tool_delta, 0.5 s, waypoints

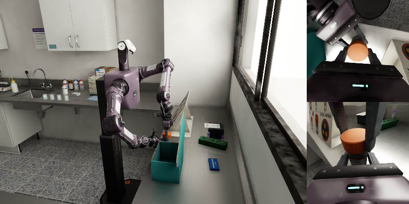R 79 795 1364, 80 29 52, 55 0 -84, 54. L 75 740 1362, 0 100 0, 16 0 99, 61. Base. Camera 837, -1 34 94, 100 3 0

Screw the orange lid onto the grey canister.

R498501500500500500491 L501499498500499531513 B500500500
